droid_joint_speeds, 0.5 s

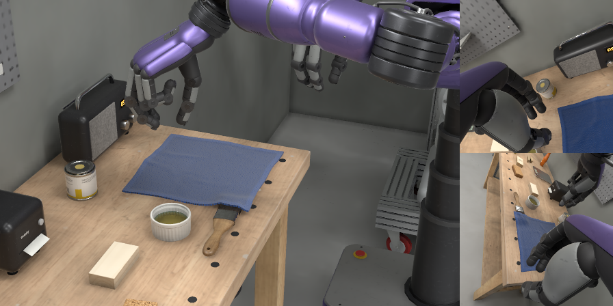R joints 118 -7 -86 115 76 -69 74, 359 287 207, 2 -2 -100, 55 83 -1, 36, tips 27 48 218, 41 110 220, 11 110 219, -17 70 116, -37 68 104. L joints 2 106 11 123 75 -71 65, 638 637 209, -1 0 -100, -91 -41 1, 36, tips 27 -48 218, 41 -110 219, 11 -110 219, -17 -70 116, -38 -68 104. Torso joints 415. Camera -31 2022 940, 31 -82 -48, -94 -35 0

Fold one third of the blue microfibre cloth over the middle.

[0.00, -0.01, 0.00, 0.00, 0.00, 0.01, 0.01, 0.85, -0.001, 0.005, 0.000, 0.001, 0.000, 0.000, 0.000, 0.000, 0.000, 0.000, 0.000, -0.001, -0.001, 0.000, -0.001, -0.33, 0.17, 0.08, -0.03, -0.14, 0.11, 0.40, 0.85, -0.001, -0.003, -0.001, 0.001, -0.001, 0.000, 0.000, -0.002, 0.000, 0.000, -0.002, -0.002, 0.000, 0.001, 0.001, 0.002]
